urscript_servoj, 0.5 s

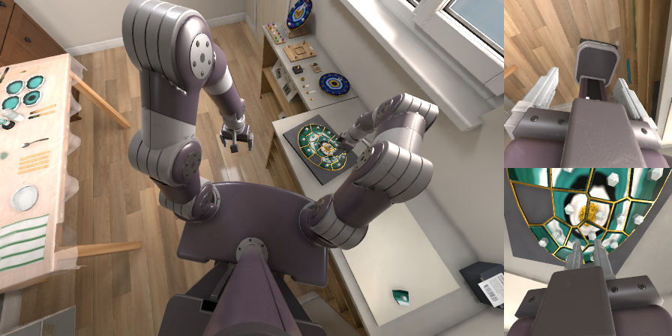R joints 23 36 48 65 0 31 -91, 452 -353 830, -1 0 -100, 93 -38 -1, 21. L joints -13 15 16 130 0 19 13, 326 126 964, 0 0 -100, 0 -100 0, 94. Torso joints 736. Base. Camera -2 9 1586, 36 6 -93, 17 -99 0
servoj([0.3972, 0.6324, 0.8383, 1.1279, 0.0021, 0.5480, -1.5846]) # right
rq_move(198) # right
servoj([-0.2306, 0.2553, 0.2743, 2.2755, -0.0008, 0.3375, 0.2312]) # left
rq_move(0) # left
set_torso([0.736])
set_base([0.000, 0.000, 0.0000])

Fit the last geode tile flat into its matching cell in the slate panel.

servoj([0.6639, 0.3897, 0.9893, 1.3956, 0.0003, 0.3764, -1.3748]) # right
servoj([-0.2302, 0.2559, 0.2742, 2.2747, -0.0005, 0.3377, 0.2306]) # left
set_base([0.000, 0.000, 0.0002])
